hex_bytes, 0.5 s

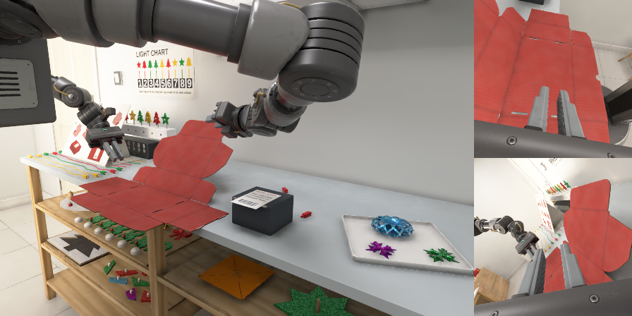R -63 98 880, -60 13 79, 72 51 47, 22. L -392 230 1004, 58 61 -54, -69 2 -72, 13. Base. Camera 1149, 0 22 97, 100 -1 0

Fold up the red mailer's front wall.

33A53A7164FA9AA8F1FF876962EC186204879F38B1800800800
